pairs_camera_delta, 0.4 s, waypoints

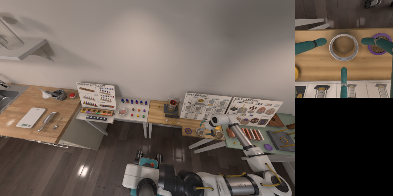R 520 319 948, 0 56 83, -78 -51 35, 88, tips 0 -50 199, 44 26 199, -43 25 199. Base. Camera 1879, -1 -57 -82

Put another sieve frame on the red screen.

position x=+0 y=+16 z=+23 grip=-12 thumb thumb_x=+0 thumb_y=+7 thumb_z=+0 index index_x=-5 index_y=-3 index_z=+0 middle middle_x=+5 middle_y=-3 middle_z=+0 | base forward=+0 left=+0 turn_left=+0.0
